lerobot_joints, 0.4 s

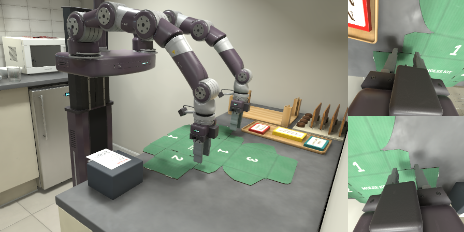R joints 0 76 9 53 6 43 -5, 585 -176 54, -1 7 -100, 0 -100 -7, 45. L joints 1 73 17 47 6 43 -6, 580 181 50, -1 -8 -100, 0 -100 8, 45. Torso joints 866. Base. Camera 896 -900 443, -48 82 -31, 85 52 5
{"right_j1.pos": 0.4, "right_j2.pos": 75.8, "right_j3.pos": 9.4, "right_j4.pos": 52.7, "right_j5.pos": 6.2, "right_j6.pos": 42.5, "right_j7.pos": -4.8, "right_grip.pos": 48, "left_j1.pos": 1.0, "left_j2.pos": 72.8, "left_j3.pos": 17.3, "left_j4.pos": 47.3, "left_j5.pos": 6.4, "left_j6.pos": 43.5, "left_j7.pos": -5.6, "left_grip.pos": 48, "t1.pos": 866.0, "forward.pos": 0.0, "left.pos": 0.0, "turn_left.pos": 0.0}

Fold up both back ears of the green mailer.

{"right_j1.pos": 0.0, "right_j2.pos": 85.6, "right_j3.pos": 6.6, "right_j4.pos": 44.0, "right_j5.pos": 5.5, "right_j6.pos": 43.5, "right_j7.pos": -3.9, "right_grip.pos": 48, "left_j1.pos": 0.5, "left_j2.pos": 83.3, "left_j3.pos": 13.5, "left_j4.pos": 39.1, "left_j5.pos": 5.3, "left_j6.pos": 44.3, "left_j7.pos": -4.2, "left_grip.pos": 48, "t1.pos": 866.0, "forward.pos": -0.1, "left.pos": -0.1, "turn_left.pos": 0.0}
